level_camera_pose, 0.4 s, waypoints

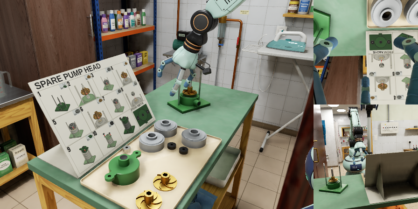R 64 317 880, -35 91 20, -85 -22 -48, 110, tips 0 -63 147, 54 31 147, -55 31 146. Base. Camera 1296, 0 42 91, 100 -1 0
R516579470465591520415478452110t500500500i500500500m500500500 B500500500

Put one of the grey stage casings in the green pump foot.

R509604456500600500421500439110i500501500
